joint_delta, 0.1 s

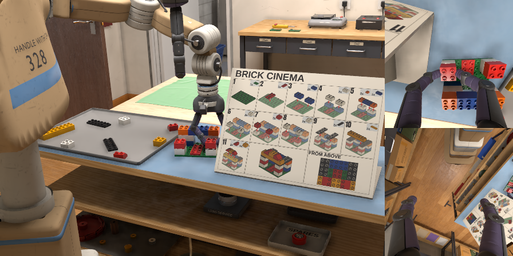R joints 136 14 -109 91 -84 44 72, 375 -163 410, 0 0 -100, 0 100 0, 126, tips 0 -74 146, 0 74 147. L joints 80 29 -108 60 -65 3 110, 464 326 49, 1 0 -100, -97 24 -2, 24, tips 0 20 145, 0 -21 146. Torso joints 636. Base. Camera 362 -989 594, 3 93 -36, 100 -6 -5

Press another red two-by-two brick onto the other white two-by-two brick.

R499498498495500501497500 L485488495472514504489485t500471485i500543474 B500500500
